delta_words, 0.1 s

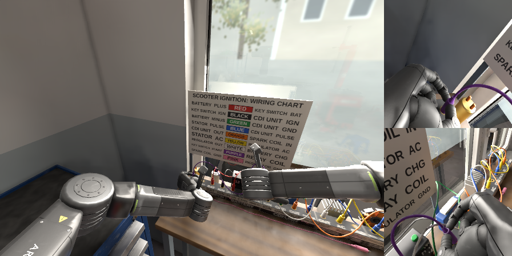R 275 431 413, 5 76 64, 100 0 -8, 1, tips 18 34 106, 18 57 108, 7 44 65, -10 42 57, -22 41 52. L 10 495 536, 39 44 81, 90 -1 -44, 1, tips 20 -36 106, 19 -57 109, 7 -45 63, -10 -43 56, -22 -42 51. Base. Camera 547, 0 43 90, 100 0 0

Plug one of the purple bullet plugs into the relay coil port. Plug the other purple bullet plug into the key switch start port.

R right 0 close 1t500503499i500496498m500500500r500500500l501500499 L right 1 down 3 near 1 tipaway 0 open 1t500501500i500498500m500500500r500500500l500500501 B500500500
